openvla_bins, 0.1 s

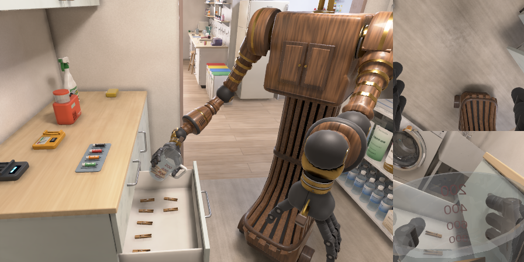R -137 156 1080, -21 58 -79, -78 -59 -22, 74, tips 0 -50 144, 23 41 146, 0 41 146, -23 41 147. L 245 243 588, -2 89 46, -77 -31 56, 126, tips 0 76 145, 23 -74 147, 0 -74 147, -23 -74 147. Camera 922, 2 -89 -46

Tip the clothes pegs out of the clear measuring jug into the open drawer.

128 145 132 138 120 143 119 128 128 128 128 128 128 128 128 128 128 128 128 128 128 128 128 128 128 255 128 128 128 128 128 128 128 128 128 128 128 128
